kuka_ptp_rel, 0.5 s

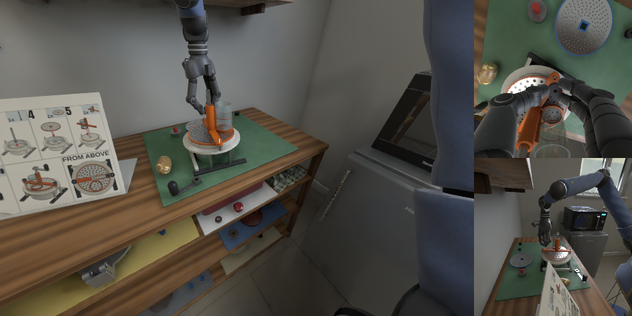R joints 144 11 -130 94 -60 50 -142, 759 -16 166, 0 0 -100, 62 -78 0, 13, tips 0 -18 175, 15 18 177, -15 18 177. Torso joints 397. Base. Camera 140 -20 387, 78 -15 -61, -20 -98 0

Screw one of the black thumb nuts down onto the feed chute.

PTP_REL {A1 -0.75, A2 -0.99, A3 -0.14, A4 -1.42, A5 0.13, A6 0.14, A7 -0.20}
GRIP(0.0)
